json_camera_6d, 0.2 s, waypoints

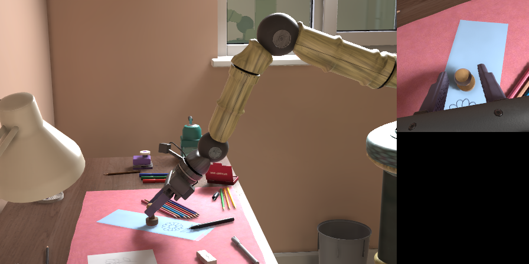R -118 191 1550, -69 69 20, 4 -23 97, 46. Camera 593, -1 -97 -23
{"arm": {"position": [-0.118, 0.191, 1.550], "rotation": [-0.719, -0.682, -0.132, 0.042, -0.233, 0.972], "gripper": 0.046}}

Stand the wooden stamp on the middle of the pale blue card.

{"arm": {"position": [-0.116, 0.189, 1.549], "rotation": [-0.719, -0.682, -0.133, 0.041, -0.233, 0.972], "gripper": 0.046}}
